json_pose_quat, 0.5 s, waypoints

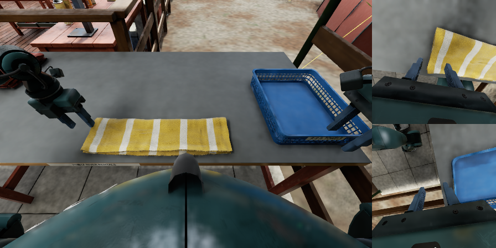R 290 -347 960, -1 0 -100, 100 1 -1, 45. L 405 336 860, 0 -10 -100, 0 -100 10, 55. Base. Head 0 52. Camera 104 0 1242, 62 0 -79, 0 -100 0
{"right": {"position": [0.290, -0.347, 0.960], "rotation": [0.002, -0.705, -0.709, 0.004], "gripper": 0.045}, "left": {"position": [0.405, 0.336, 0.860], "rotation": [0.049, 0.999, 0.002, -0.001], "gripper": 0.055}, "base": [0.000, 0.000, 0.000], "head": [0.000, 0.908]}

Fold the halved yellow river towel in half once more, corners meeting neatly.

{"right": {"position": [0.290, -0.346, 0.960]}, "left": {"position": [0.405, 0.336, 0.859]}, "base": [-0.003, -0.011, 0.000]}
